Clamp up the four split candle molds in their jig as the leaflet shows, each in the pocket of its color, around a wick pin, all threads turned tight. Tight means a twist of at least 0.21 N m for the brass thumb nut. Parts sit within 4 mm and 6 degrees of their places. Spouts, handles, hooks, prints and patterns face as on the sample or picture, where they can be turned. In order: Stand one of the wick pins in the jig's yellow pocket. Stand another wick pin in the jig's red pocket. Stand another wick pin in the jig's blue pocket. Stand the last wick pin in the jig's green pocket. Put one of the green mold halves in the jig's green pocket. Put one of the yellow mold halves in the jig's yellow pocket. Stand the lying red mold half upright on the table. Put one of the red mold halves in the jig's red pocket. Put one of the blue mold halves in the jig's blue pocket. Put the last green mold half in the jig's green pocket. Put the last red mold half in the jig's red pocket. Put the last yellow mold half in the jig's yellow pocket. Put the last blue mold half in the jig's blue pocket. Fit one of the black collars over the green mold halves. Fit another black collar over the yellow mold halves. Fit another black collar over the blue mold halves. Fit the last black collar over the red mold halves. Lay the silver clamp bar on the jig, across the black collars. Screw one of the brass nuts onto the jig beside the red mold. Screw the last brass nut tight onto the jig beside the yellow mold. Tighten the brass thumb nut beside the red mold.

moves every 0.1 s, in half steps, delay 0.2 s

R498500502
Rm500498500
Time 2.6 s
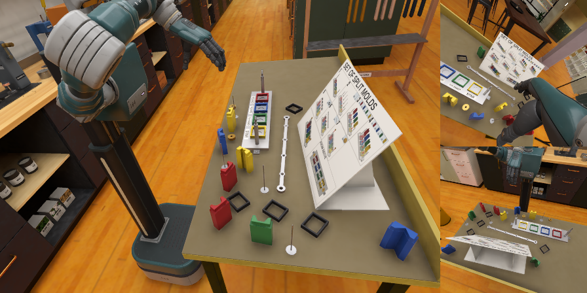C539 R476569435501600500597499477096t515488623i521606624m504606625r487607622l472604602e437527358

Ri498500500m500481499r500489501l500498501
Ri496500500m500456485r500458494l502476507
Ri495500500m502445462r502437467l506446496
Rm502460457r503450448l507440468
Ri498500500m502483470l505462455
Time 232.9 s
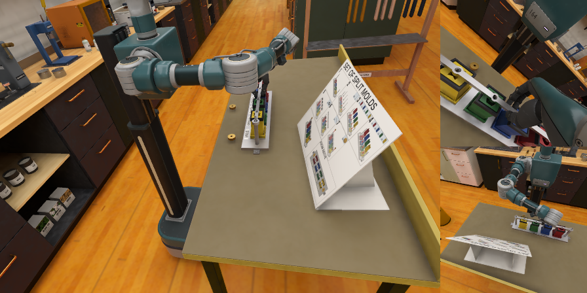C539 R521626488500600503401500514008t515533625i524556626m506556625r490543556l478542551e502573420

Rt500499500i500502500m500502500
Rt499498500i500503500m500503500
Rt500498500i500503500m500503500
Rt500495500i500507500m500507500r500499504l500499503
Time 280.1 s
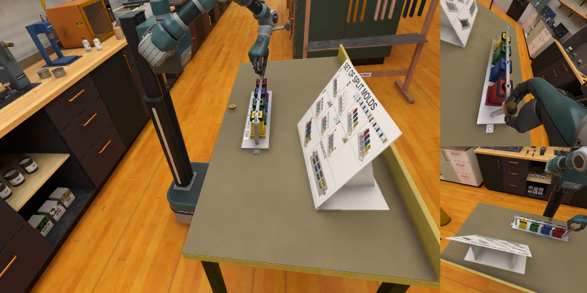C539 R531622537502600499443500418027t514525624i525567625m507567626r490543556l478542551e494527515

R496474500500498500500t500494500i500507500m500508500r500499502l500499501e499494488
R494470498500488500500m500507500r500497503l501498505e498490478
R490470495500472500500i499504500r500499505l500499503e499490464
R483476491500448500500t501499500i499502500m500501500r500499503l501499505e504496442
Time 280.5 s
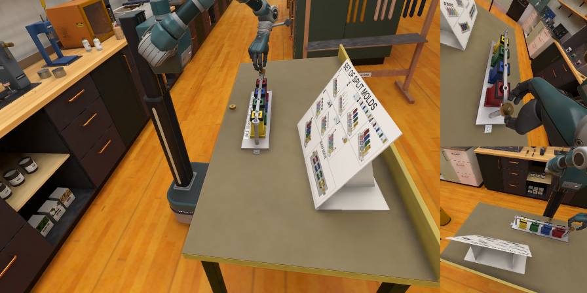C539 R531617537502600499444500417036t514521624i525572625m507573626r490542557l478541552e493525513

R477486488500428502500r500500502l501499504e512510421
R477496486500418500500r500500502e519526408
R477504486500418500500r500500502l500499502e521540406
R479508488500418498500r500500502e510530423
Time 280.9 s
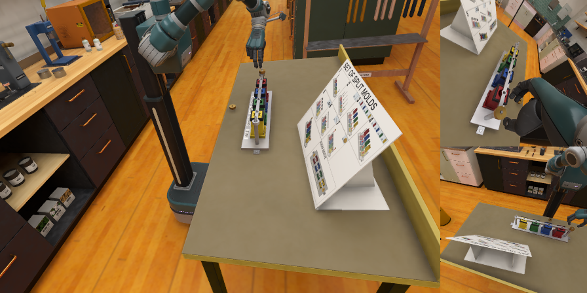C539 R528613535501600499479500402041t515519624i524575625m507575625r490541561l479539558e494526498

R477510490500418498500r500500502l500500501
R477510490498418498500r500500502
R475512490498418500500r500500502
R477514488500418500500
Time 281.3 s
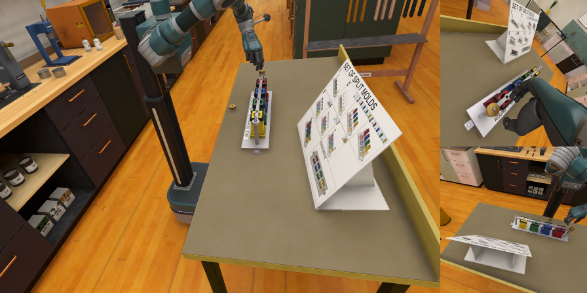C539 R524615532501600500536499407041t515519624i524575625m507575625r490541564l478539559e494528485

R477514488500418500500e475494434
R477514486500418500500e468496428
R477514488500418500500e466504422
R475516488500420500500e463514415
